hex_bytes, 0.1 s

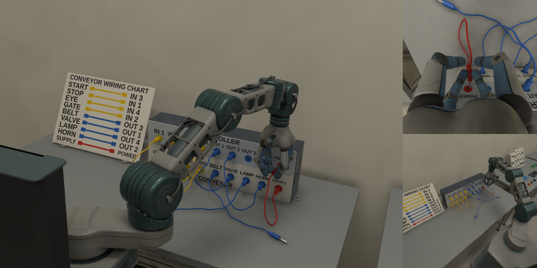R 260 672 1342, -1 100 0, -35 -1 94, 26, tips 0 -26 157, 26 0 157, 0 18 159, -19 0 159. Base. Camera 1625, 2 38 92, 100 -5 0

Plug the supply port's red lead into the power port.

7E37F981B8007FF81CEEC800800800800800800800800800800800800800800800
